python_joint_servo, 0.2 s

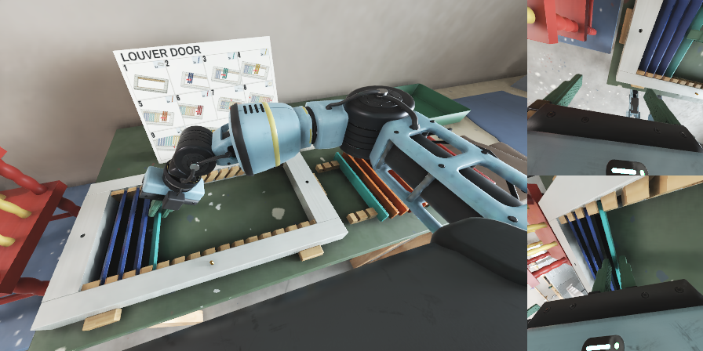R joints 119 8 -98 92 -86 43 81, 465 163 879, 0 64 -77, 0 -77 -64, 16. L joints 148 79 -89 131 113 -107 55, 341 352 1029, 0 0 -100, 0 -100 0, 110. Torso joints 362. Base. Camera 203 -21 1257, 61 -18 -77, -28 -96 0
right.servo_j([2.074, 0.145, -1.702, 1.612, -1.500, 0.743, 1.415])
right.gripper.move(0.016)
left.servo_j([2.576, 1.385, -1.553, 2.286, 1.969, -1.872, 0.964])
left.gripper.move(0.110)
torso.move(0.362)
base.move(0.000, 0.000, 0.000)

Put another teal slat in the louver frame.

right.servo_j([2.075, 0.152, -1.701, 1.619, -1.500, 0.743, 1.416])
